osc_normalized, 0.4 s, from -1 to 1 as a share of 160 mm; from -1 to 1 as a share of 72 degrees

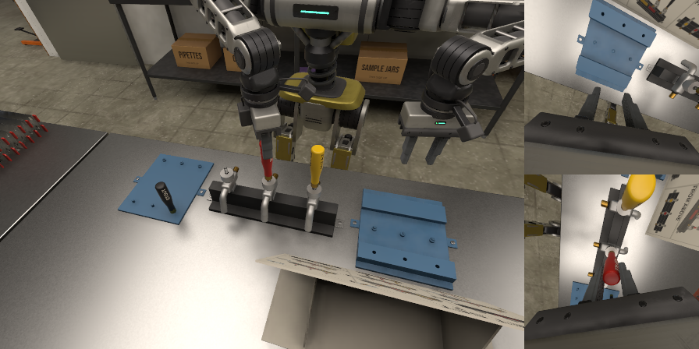R 483 13 1084, 0 0 -100, 82 57 0, 26. L 378 313 1057, 1 0 -100, 29 -96 0, 40. Base. Camera 896 223 1498, -60 -33 -73, -40 91 -8

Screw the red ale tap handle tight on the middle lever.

[0.000, 0.000, -0.002, 0.000, 0.002, -0.668, 1.00, 0.000, 0.000, 0.000, 0.000, 0.000, 0.000, 0.28, 0.000, 0.000, 0.000]
